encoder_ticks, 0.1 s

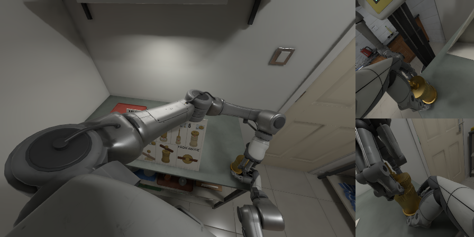R joints -13 15 -29 114 -1 -30 79, 504 -108 16, 36 77 -52, 91 -42 -1, 37, tips 13 14 134, 16 87 135, 7 48 68, -11 46 60. L joints 76 8 -83 49 -66 94 55, 508 -104 107, 1 0 -100, 100 4 1, 68, tips 12 -9 134, 26 -93 136, 7 -93 135, -11 -44 71. Torso joints 845. Base. Head 32 47. Camera 122 41 684, 58 36 -73, 53 -85 0
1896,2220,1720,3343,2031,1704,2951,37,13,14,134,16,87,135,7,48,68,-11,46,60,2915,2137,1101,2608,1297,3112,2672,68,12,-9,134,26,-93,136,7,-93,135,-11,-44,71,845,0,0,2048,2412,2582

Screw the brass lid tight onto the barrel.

1894,2218,1721,3337,2027,1711,2947,22,11,40,129,19,59,129,7,48,68,-11,46,60,2914,2140,1100,2610,1296,3113,2671,68,12,-9,134,26,-94,136,7,-93,135,-11,-44,72,845,0,0,2048,2412,2582
